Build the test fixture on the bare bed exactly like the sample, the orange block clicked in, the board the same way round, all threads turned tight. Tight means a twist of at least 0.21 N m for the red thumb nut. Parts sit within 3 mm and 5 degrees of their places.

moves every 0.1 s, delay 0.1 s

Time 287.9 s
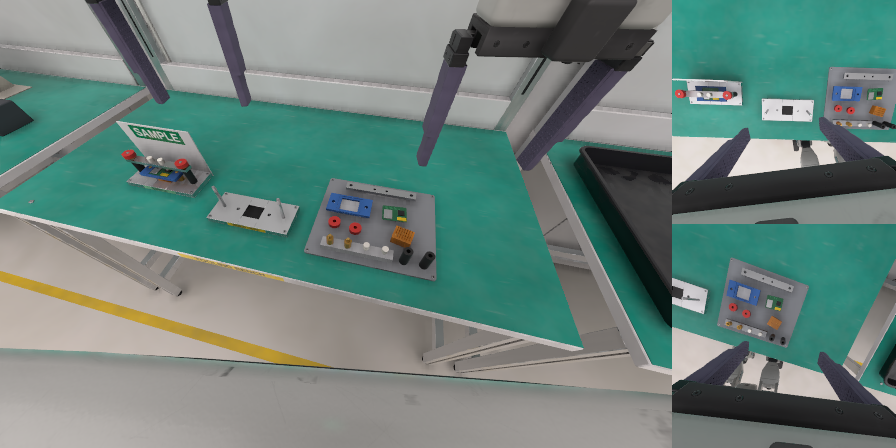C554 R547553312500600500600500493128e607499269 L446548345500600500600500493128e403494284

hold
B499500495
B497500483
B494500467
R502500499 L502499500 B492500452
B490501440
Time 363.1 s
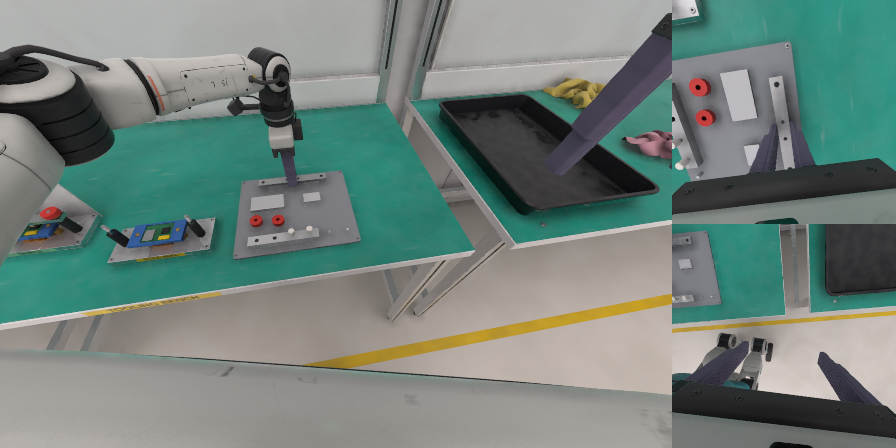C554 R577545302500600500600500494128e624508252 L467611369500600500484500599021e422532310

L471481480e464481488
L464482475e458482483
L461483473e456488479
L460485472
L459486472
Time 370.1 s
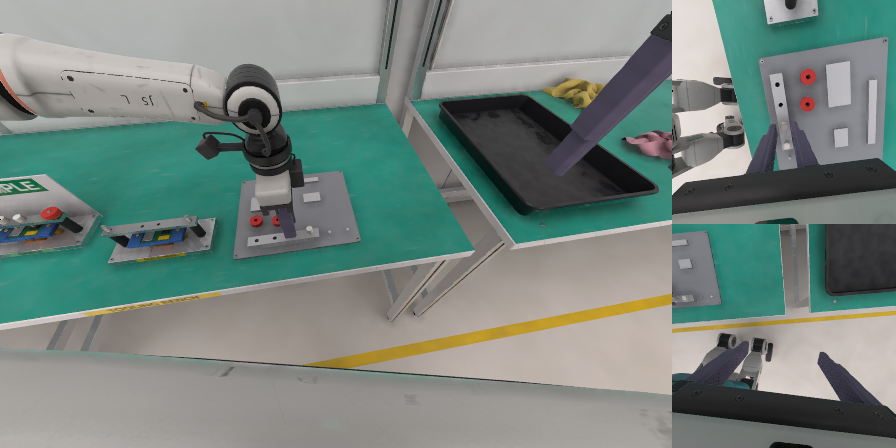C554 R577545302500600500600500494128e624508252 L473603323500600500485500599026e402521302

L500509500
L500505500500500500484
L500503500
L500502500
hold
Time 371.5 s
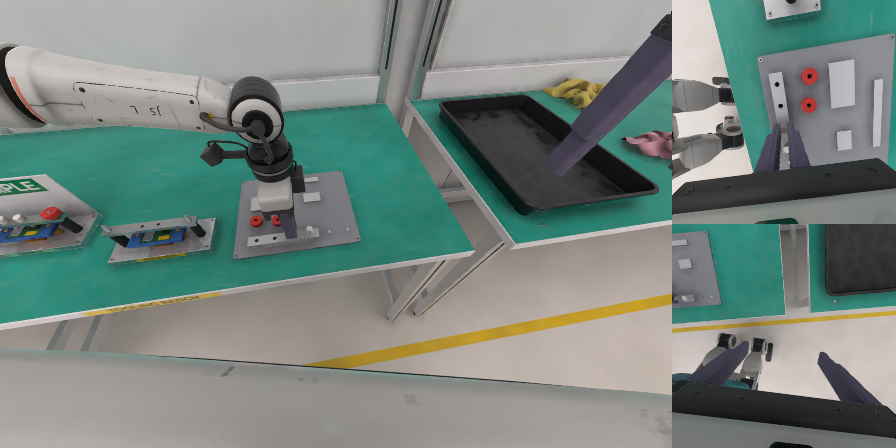C554 R577545302500600500600500494128e624508252 L473606323500600500485500599013e403523302

L498485500
L491483500
L481482499
L468482500
L458483499e466495475
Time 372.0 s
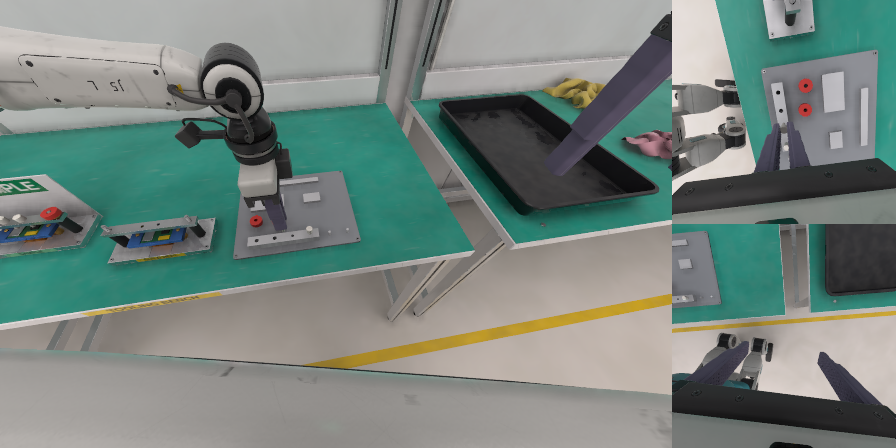C554 R577545302500600500600500494128e624508252 L467597323500600500485500599013e398519299

L452484499e463497470
L450486499e466500469
L449488499
L449489499
L449491499
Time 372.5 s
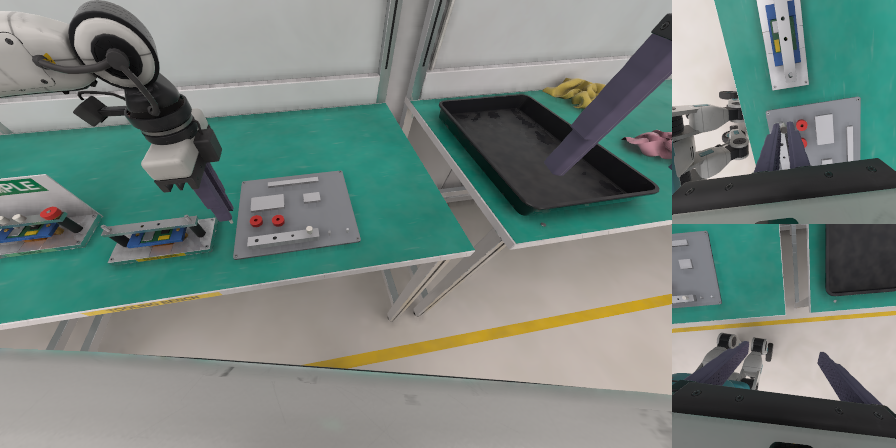C554 R577545302500600500600500494128e624508252 L440589323501600500485500599013e379519283

L449492499
L449493499
L449495500
L449497500
L451500499
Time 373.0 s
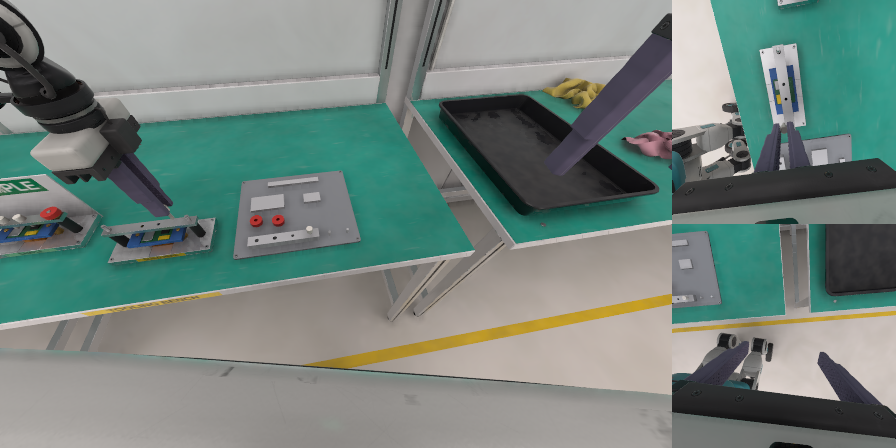C554 R577545302500600500600500494128e624508252 L413586322501600500485500599013e367526265

L459506499
L469510499
L482512500
L493512500
L498507500
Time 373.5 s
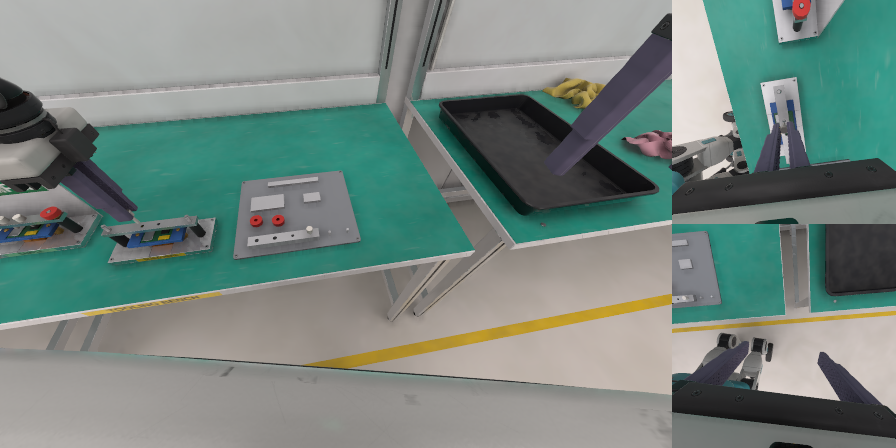C554 R577545302500600500600500494128e624508252 L396590322500600500485500599013e362531255

hold
hold
L501500500
L501501501
L500503501
L500504501
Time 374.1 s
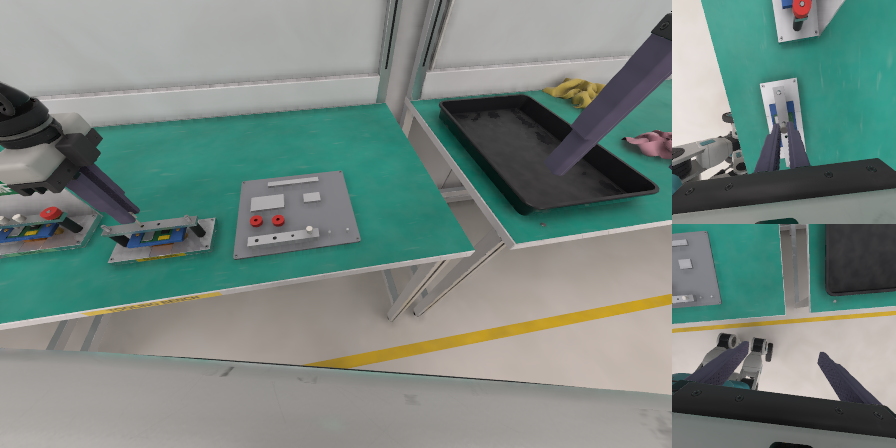C554 R577545302500600500600500494128e624508252 L396591322500600500485500599013e362531255

L500505500
L500505500
L500505500
L500505500
L500505500
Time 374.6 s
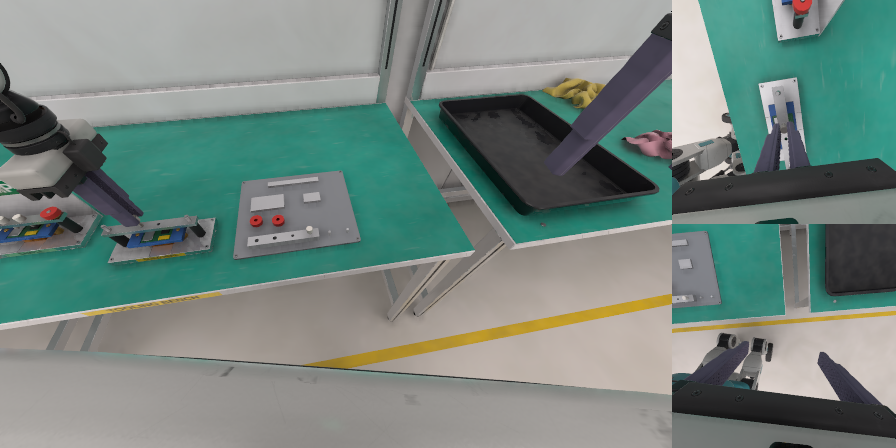C554 R577545302500600500600500494128e624508252 L396594322500600500485500599013e362532255

L500505500
L500505500
L500505500
L500505500
L500505500
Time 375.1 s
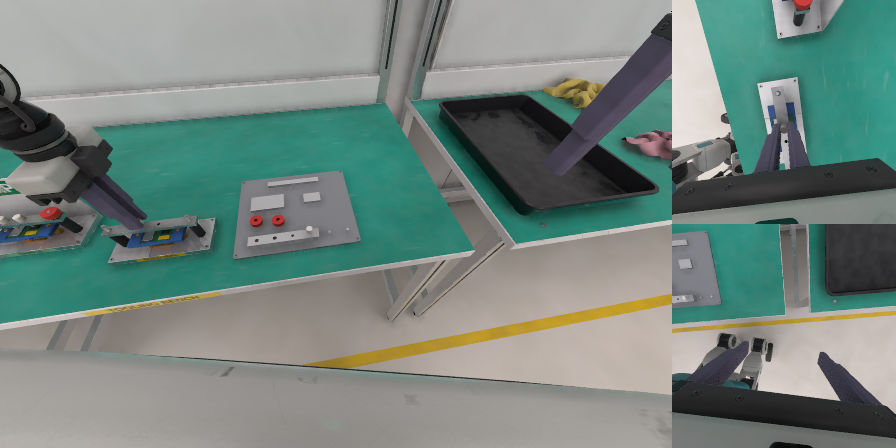C554 R577545302500600500600500494128e624508252 L396596322500600500485500599013e362532255

L500505500
hold
hold
L500501500500500500510
hold
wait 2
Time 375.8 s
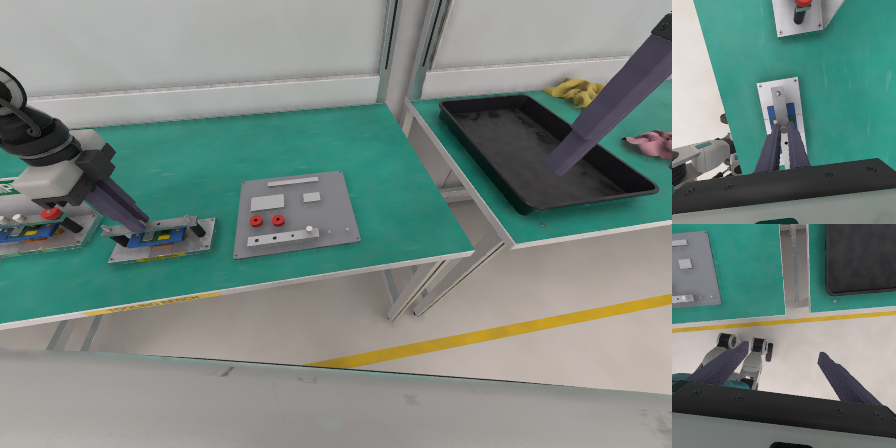C554 R577545302500600500600500494128e624508252 L396598322500600500485500599013e362533255

L500499500
L503491500
L508484500500500500503e501494502
L522481501e504490511
L536483502e507486518
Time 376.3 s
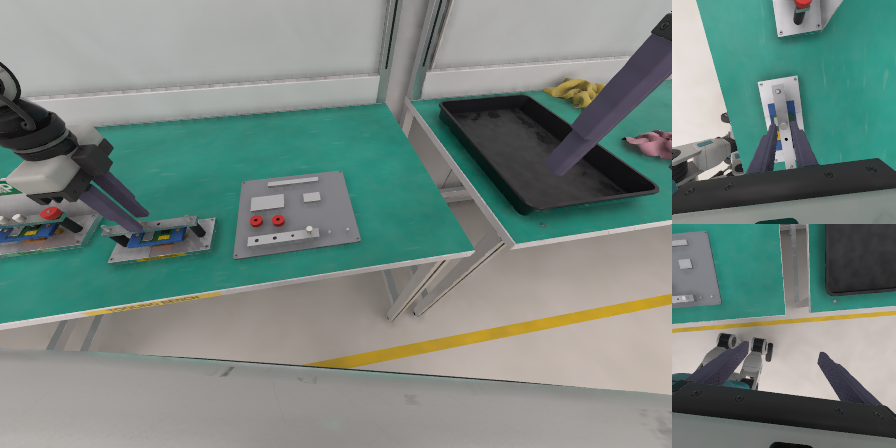C554 R577545302500600500600500494128e624508252 L397595322500600500485500599026e362532256

L547488502500500500500
L551494502
L553499501
L553501501
L553503502
